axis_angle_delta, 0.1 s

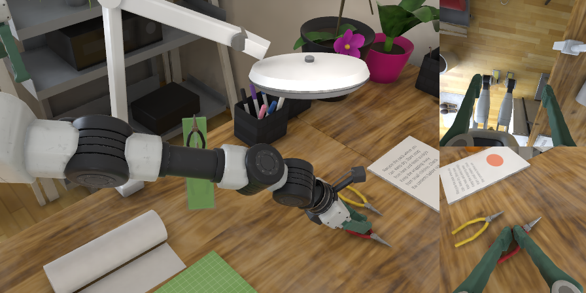R 854 -796 18, 65 -32 -70, -41 -91 3, 4. L 426 -79 273, 0 0 -100, 0 -100 0, 124. Camera 198 -1085 783, 50 58 -64, 76 -65 -1

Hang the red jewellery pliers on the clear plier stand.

right position: -0.9 0.4 -0.2; rotation: 0.30 0.93 0.20 0.2; gripper: 0.7
left position: 0.0 0.0 0.0
